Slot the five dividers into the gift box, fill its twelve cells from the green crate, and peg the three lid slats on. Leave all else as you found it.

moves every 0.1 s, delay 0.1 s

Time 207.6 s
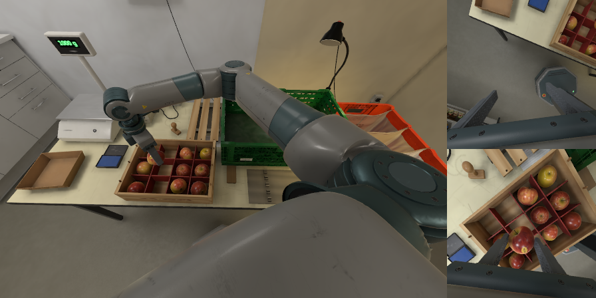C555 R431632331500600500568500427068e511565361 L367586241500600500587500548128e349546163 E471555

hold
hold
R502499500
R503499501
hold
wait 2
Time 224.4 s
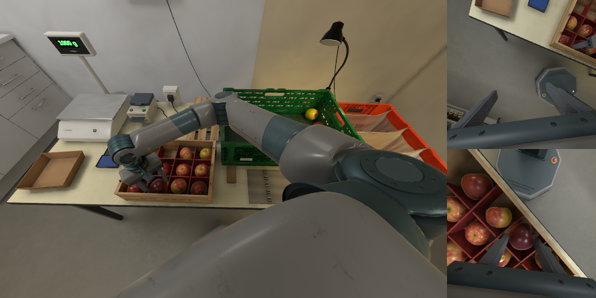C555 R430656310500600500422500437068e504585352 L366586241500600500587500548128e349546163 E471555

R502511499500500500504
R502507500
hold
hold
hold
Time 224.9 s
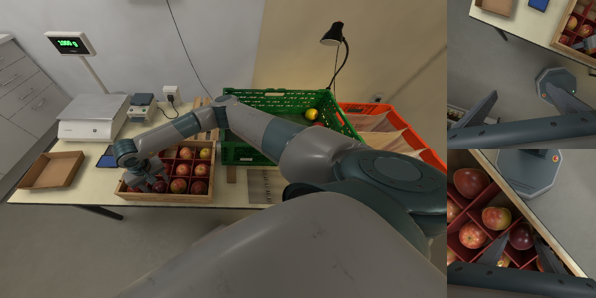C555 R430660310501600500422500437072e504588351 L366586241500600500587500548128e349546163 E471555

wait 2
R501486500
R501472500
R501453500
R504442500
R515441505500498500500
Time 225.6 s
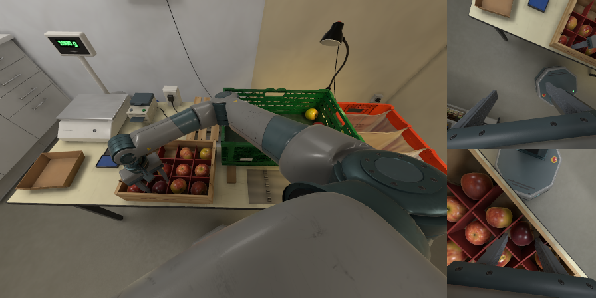C555 R430653310500600500422500437072e504584352 L366586241500600500587500548128e349546163 E471555

R529448511500496499512
R545459518500494499500
R556466523500493499500e547476525
R563472526499493498500e556478525
R565473527499492498500
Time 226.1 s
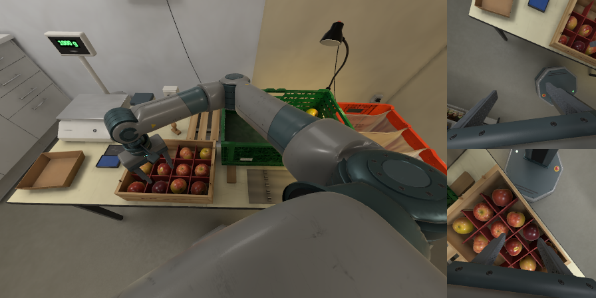C555 R442633315500600500426500433084e513573360 L367586241500600500587500548128e349546164 E471555

R566474526499492497500
R566474526500492497500
R566474526500492497500
R566475527500492498500
R567479527499492498500
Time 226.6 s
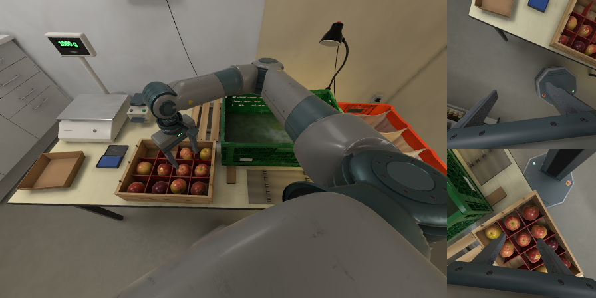C555 R468623326503600500434502425084e539565368 L366586241500600500587500549128e349546163 E471555

R568484528499492498500
R569489528499492497500
R570493528500492497500
R570496528500492497500e577492485
R570497528499492497500e577492480
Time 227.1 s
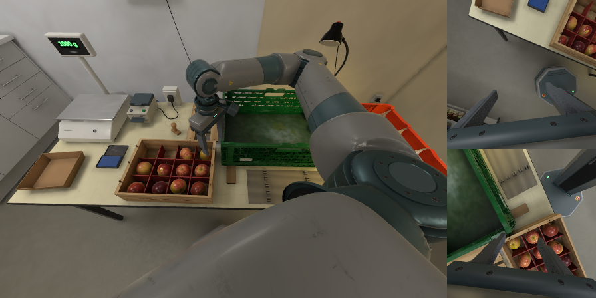C555 R494617337505600500443503418084e569560368 L366586241500600500587500548128e348546163 E471555

R570498528499492498500e577492474
R570498528499491498500e575492470 Le499502503
R570499528500491498500e573491466
R569499528500492498500
R569499528500492498500
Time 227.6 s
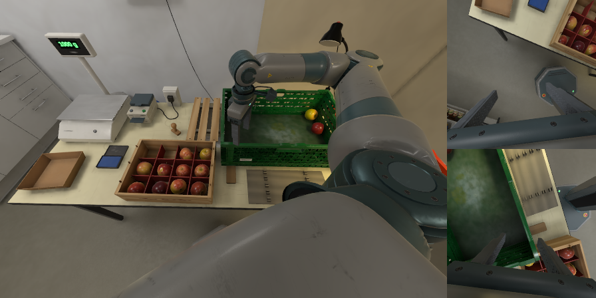C555 R522616349507600499453503412084e601556358 L366586241500600500587500549128e348546163 E471555

R569499528500492498500
R569502528499492498500
R569505528499492497500
R569510528499492497500
R568513528500492498500
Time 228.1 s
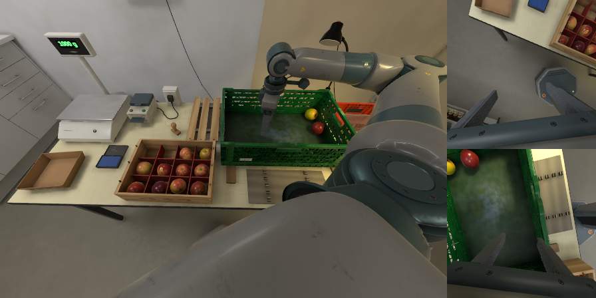C555 R549616361509600499463503407084e625553341 L366586241500600500587500548128e348546163 E471555

R568515527500492498500
R568515527500492498500
R567515527500491498500
R567515527499492498500
R567515527499492498500
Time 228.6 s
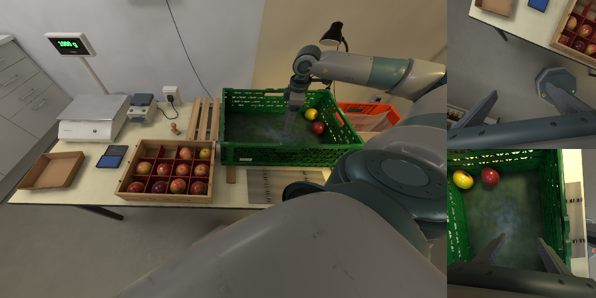C555 R577623373512599499474502403084e639551326 L366586241500600500587500548128e348546163 E471555

R567515527500492498500
R568515527500492498500
R568515527500492498500
R567515528500492498500
R566515527500492498500
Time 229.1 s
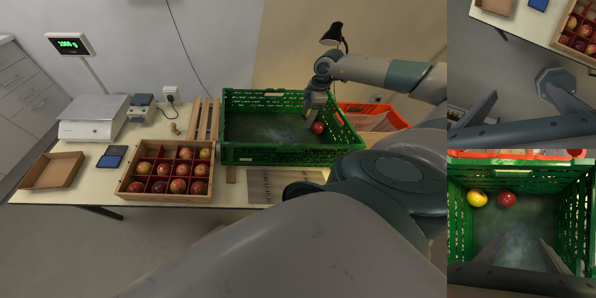C555 R604629384514599499486501401084e644549318 L366586241500600500587500548128e348546163 E471555

R563514526500492498500
R557513523500493498500
R544510518500494498500
R531507512500496498500
R516503507
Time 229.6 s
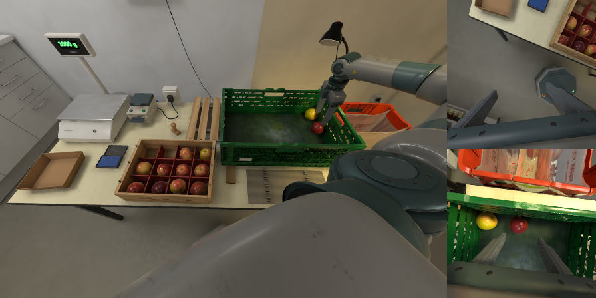C555 R628635395516599499496500400084e644549317 L366586241500600500587500548128e348546163 E471555

hold
R502499501
hold
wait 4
R498499498
hold
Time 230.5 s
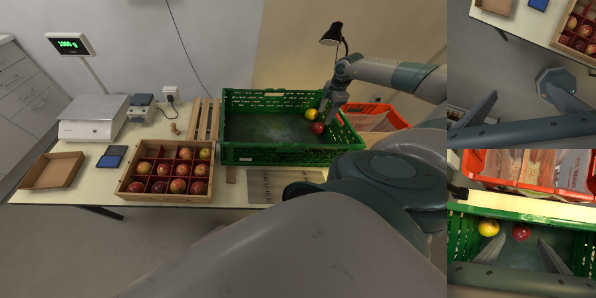C555 R633636397517598499498500400084e644549318 L366586241500600500587500548128e348546163 E471555

hold
hold
R501508499500500500497
R503518499
R505532500
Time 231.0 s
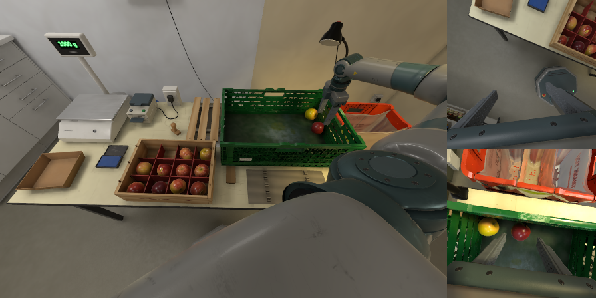C555 R632637397517598499498500400081e644549318 L366586241500600500587500548128e348546163 E471555

R507540500
R507540500
R507536500501499500500
R505527499
R504520499
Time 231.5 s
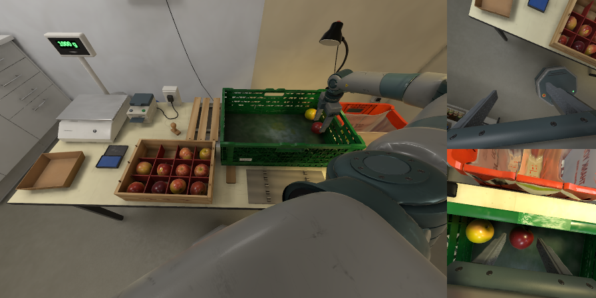C555 R635653397517598499498499400081e642552321 L366586241500600500587500548128e348546163 E471555

hold
R501505499
hold
R500499499500500500493
hold
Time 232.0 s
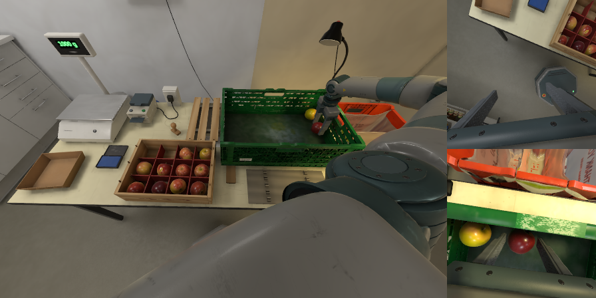C555 R636657397517598500499500400081e641553322 L366586241500600500587500549128e348546163 E471555

R500499499500500500493
R500499499
R500499499500500500493
hold
R500499499500500500493
R500499499500500500504
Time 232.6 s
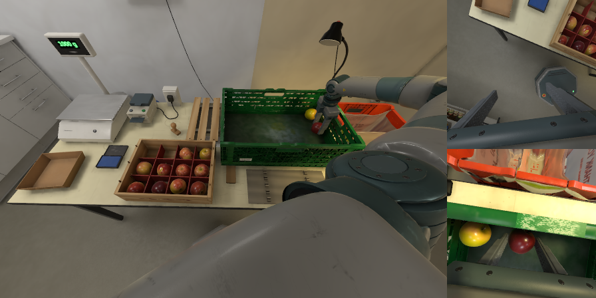C555 R636657397517598500499500400070e641554322 L366586241500600500587500548128e348546163 E471555

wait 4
R498487499
R496473499
R494455499
R492442499
R494433499
R495428499
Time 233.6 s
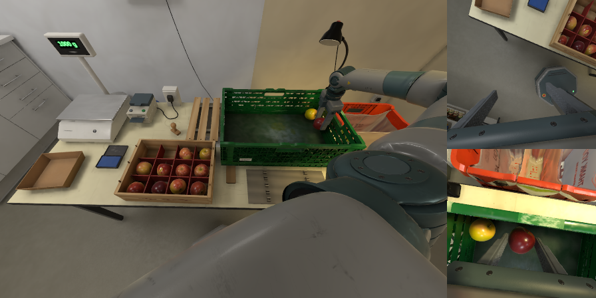C555 R634646397517598500499500400070e643551319 L366586241500600500587500548128e348546163 E471555

R491428497
R483431495500501500500
R465446492501504501500
R448464488502507501500
R435480485502509502500
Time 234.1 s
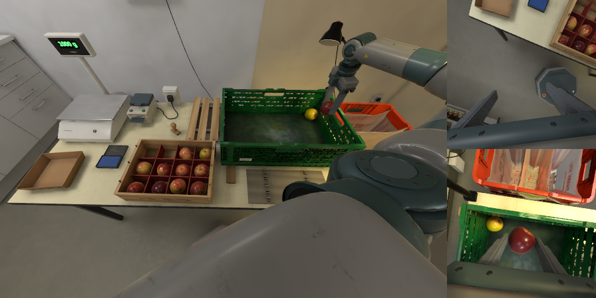C555 R628618396517599500497501400070e645547316 L366586241500600500587500548128e347546163 E471555

R429489484502509502500
R427494484502509503500
R426496484502509503500
R426496484503509503500
R426496483503508502500
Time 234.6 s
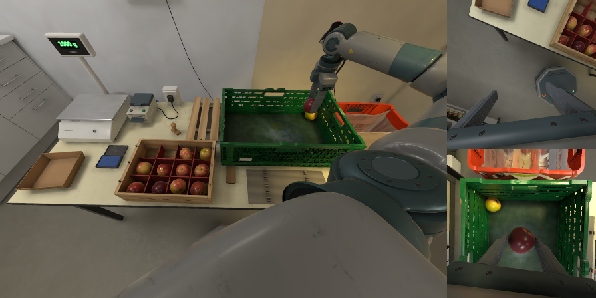C555 R601613390515599502485504401070e642549321 L366586241500600500587500548128e348546163 E471555

R426495483502508502500e477510533
R426495483502508502500e472510536
R426495484502509503500e467509538
R426496484502509503500e464510539
R426495484503509503500
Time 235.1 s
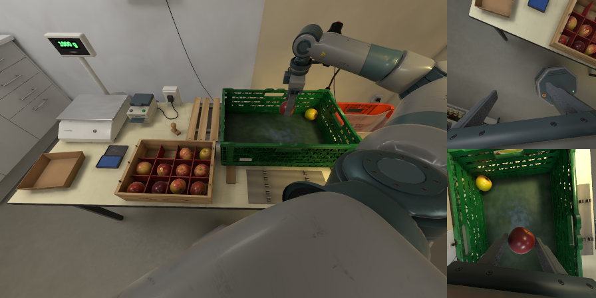C555 R571612384513599504473507404070e632553334 L366586241500600500587500549128e348546163 E471555

R427495483503508502500
R427495483503508502500
R427495484502508502500
R427495484502508503500e443507538
R427495484502509503500e441498536
